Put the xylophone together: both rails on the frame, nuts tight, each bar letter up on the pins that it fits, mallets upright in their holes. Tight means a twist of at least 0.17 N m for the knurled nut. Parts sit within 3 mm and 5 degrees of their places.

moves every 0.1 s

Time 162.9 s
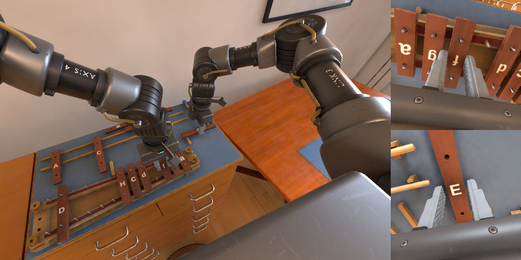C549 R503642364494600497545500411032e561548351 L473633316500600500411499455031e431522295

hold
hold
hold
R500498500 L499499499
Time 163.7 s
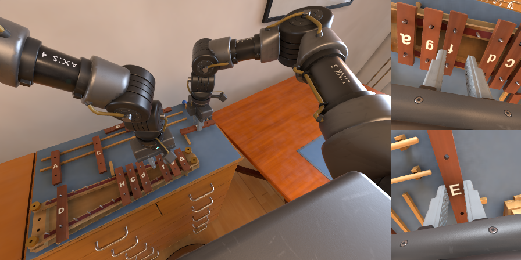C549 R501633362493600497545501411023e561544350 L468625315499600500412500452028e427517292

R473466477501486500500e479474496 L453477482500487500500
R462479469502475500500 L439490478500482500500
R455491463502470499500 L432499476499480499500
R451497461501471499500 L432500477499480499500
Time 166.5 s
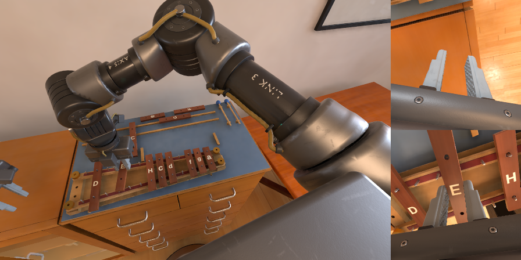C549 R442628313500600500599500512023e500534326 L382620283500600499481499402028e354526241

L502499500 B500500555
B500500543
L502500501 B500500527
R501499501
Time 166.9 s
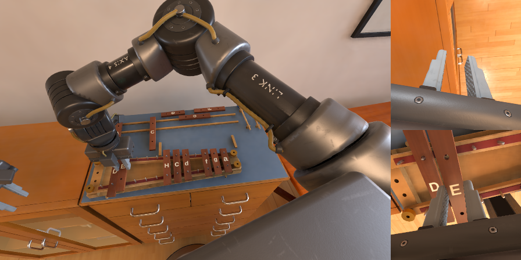C549 R442628313500600501599500512023e497534326 L383620284500600500481500402028e353526238

R502499502 L502500503
R503500502
hold
hold
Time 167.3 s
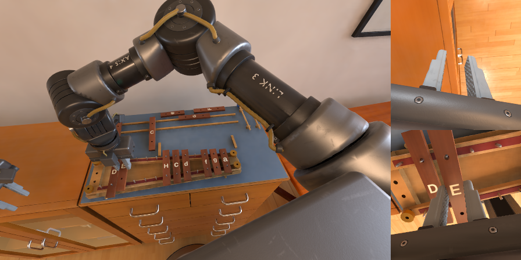C549 R442628313500600500599500512023e497534326 L382620284500600499481499402028e352526237

hold
R499504498
R499509498
R499512498
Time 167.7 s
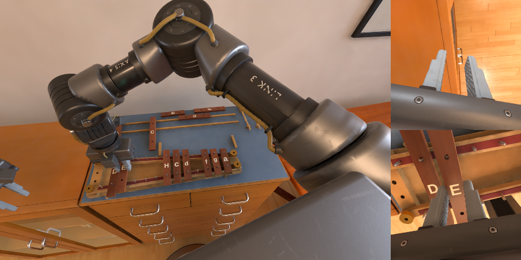C549 R442630312500600500599500512023e496535326 L382620284500600499481499402028e353526237

R499511499
R500507499
R500502500500500500515
R500500500500500500505
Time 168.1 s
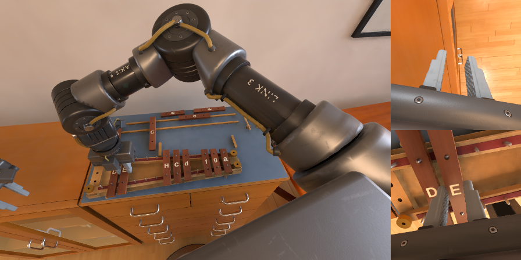C549 R441633312500600500599500512030e496538326 L383620284500600499481499402028e353526237

hold
hold
R501499500
R501492501
R503485504500502500500
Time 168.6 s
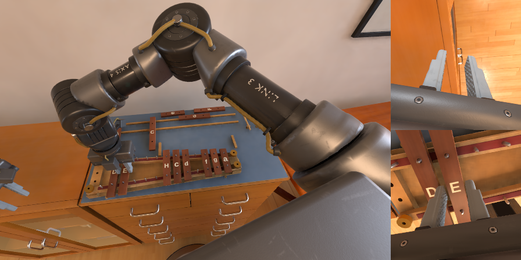C549 R442631312500600500599500512028e496537326 L383620284500600499481499402028e353526237

R509486518500510500504
R517492534500519500500
R526497550500527500500
R530499559500531500500
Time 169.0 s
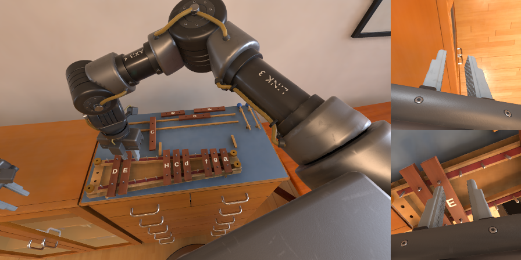C549 R448628324500600500599500488032e504536332 L383620284500600499481499402028e353526238

R532500563500533500500
R532500561500534500500
R531500561500534500500
R530500560500533500500e524504512
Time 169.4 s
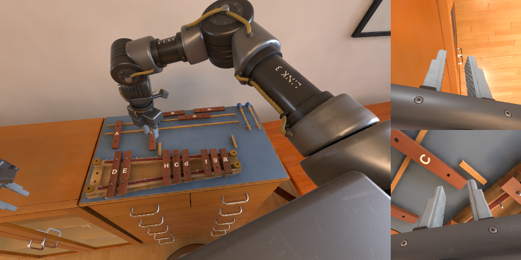C549 R460628350500600500583500444032e518538341 L382620284500600499481499402028e353526237

R531500562500533500500
R531500562501533500500
R532500562501533500500
R530501559500532500500
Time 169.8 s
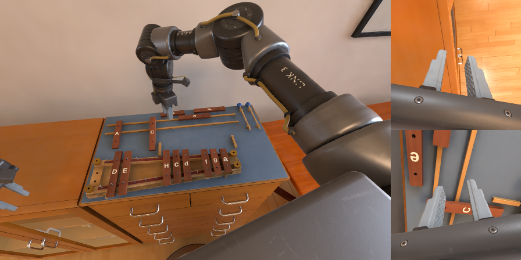C549 R473628375500600500548500412032e524542344 L382620284500600499481499402028e353526237

R525507550500528499500
R518515538501522499500
R510519522501512500500
R504519509501504500500
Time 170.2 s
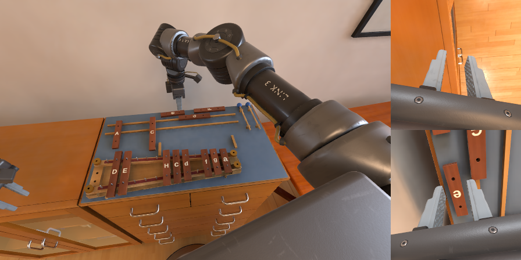C549 R482632391500600499517499402032e517551342 L383620284500600499481499402028e353526237

R501512502
hold
hold
hold
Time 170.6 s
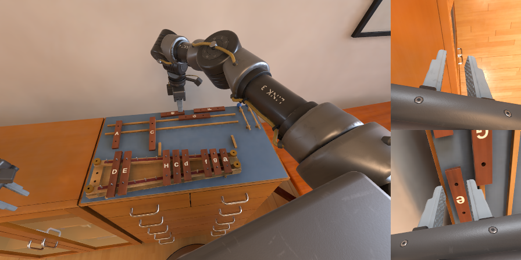C549 R482635392500600500517500402032e516553342 L382620284500600499481499402028e352526237

hold
hold
R500507500
R500515501
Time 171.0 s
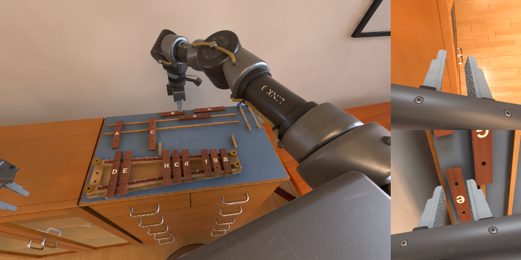C549 R482636392500600500517500402032e516554341 L382620284500600499481499402028e353526237

R499519500
R499516501
R500511500
R500504500500500500468
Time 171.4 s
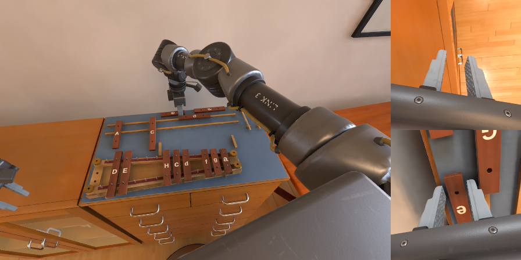C549 R482643392500600500518500402032e514559340 L383620284500600499481499402028e353526237

hold
hold
hold
hold
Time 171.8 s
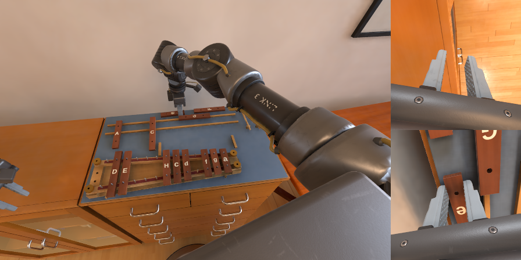C549 R482643392500600500518500402023e513559340 L382620284500600499481499402028e353526237

hold
R501498500
R501492500
R501483498
R503469489e527469511
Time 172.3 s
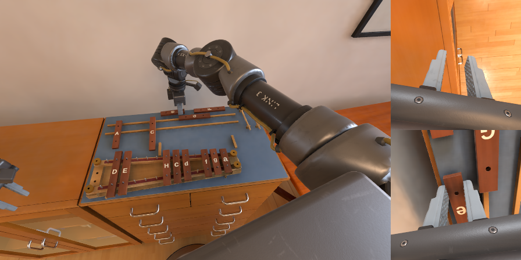C549 R482640392500600500518500402023e515556341 L382620284500600499481499402028e353526237

R505459481500497500500e541455516
R506465478500481501500e537457511
R506481478499463500500 L502499500
R506493479499450500500 L503497503500498500500
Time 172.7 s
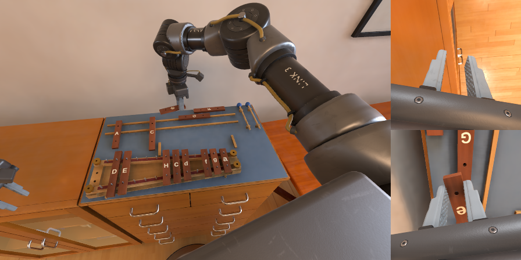C549 R483627384500600501542501409023e529541346 L382620284500600499481499402028e352526238

R504496480499446500500 L507495508500494500504
R506498476500444500500 L518496519501486500500
R508499470500445500500 L531498530501477500500
R510500467500444500500 L542499540501470500500
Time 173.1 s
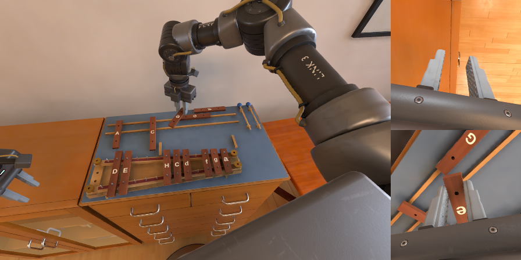C549 R486626374500600501594500465023e537533346 L390619291500600500499500400032e357525246

R509500467499444500500 L549499546502465500500e533497554
R509500467499444500500 L551500548502463500500e538499554
R508500466499445500500 L550500548502463499500e540502550
R508499465500444500500e510488498 L550500548502462499500e543505547
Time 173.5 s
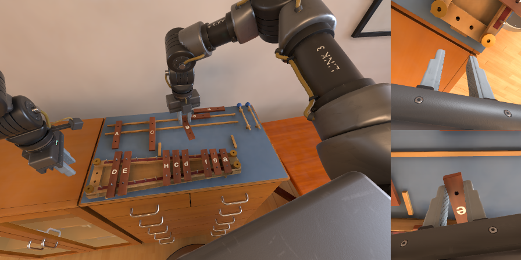C549 R489627360500600500590500543023e542526345 L409619310499600501548501412032e372525268

R508499465500444500500e511496500 L549499548503462499500e545506543
R508500466499444500500 L550500548503462499500
R509500467499444500500 L551500549503462498500
R508500466500444500500 L551500549502463498500
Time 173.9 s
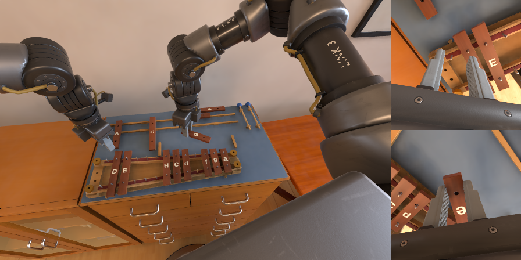C549 R493626346500600500532500595023e545523345 L430619330500600504586502450032e391528285

R508500466500445500500 L548500547502462498504
R508500466500445499500e496489495 L544502543503459498500e557507525
R509499466500445499500e494488495 L538508538503459498500e553510520
R508499465499444500500e494490495 L531521532503472499497
